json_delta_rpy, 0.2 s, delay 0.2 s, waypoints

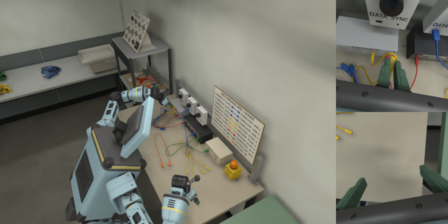R 385 -371 148, 33 9 -94, 26 -97 0, 110. L 666 397 166, 63 -7 -77, -12 -99 0, 9. Base. Camera 12 -962 1310, 32 71 -63, 89 -44 -4

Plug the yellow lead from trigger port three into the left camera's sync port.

{"right": {"position": {"x": 0.0, "y": -0.4, "z": -0.3}}, "left": {"position": {"x": 25.9, "y": -7.4, "z": 5.6}, "rotation": {"roll": 0.1, "pitch": -0.4, "yaw": 5.5}, "grip": 0.00}, "base": {"forward": 0.4, "left": 0.0, "turn_left": 0.0}}
